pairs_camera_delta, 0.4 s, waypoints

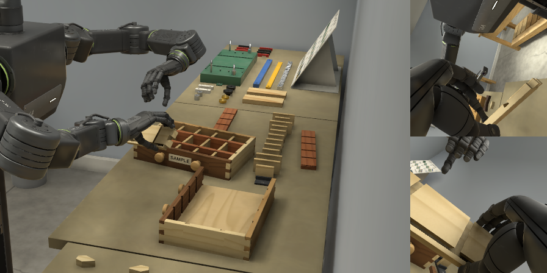R -111 0 1481, 63 49 60, 45 -86 24, 52, tips 10 8 104, 17 72 105, 3 72 105, -11 73 102, -23 68 92. L -130 -97 1587, -5 98 -20, 76 17 63, 44, tips 13 -11 105, 18 -68 105, 3 -68 105, -11 -68 102, -23 -70 92. Base. Camera 720, 4 -93 -38

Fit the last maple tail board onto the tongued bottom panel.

R: position x=+17 y=-35 z=+28 rotation rx=+3.5 ry=-4.9 rz=-18.9 grip=-15 thumb thumb_x=+5 thumb_y=+46 thumb_z=-16 index index_x=+0 index_y=-26 index_z=-5 middle middle_x=+0 middle_y=-15 middle_z=-3 ring ring_x=+0 ring_y=-7 ring_z=+0 little little_x=+0 little_y=+0 little_z=+0 | L: position x=+0 y=+0 z=+0 grip=-1 thumb thumb_x=+0 thumb_y=+0 thumb_z=+0 middle middle_x=+0 middle_y=+0 middle_z=+0 ring ring_x=+0 ring_y=+0 ring_z=+0 little little_x=+0 little_y=+0 little_z=+0 | base forward=+0 left=+0 turn_left=+0.0
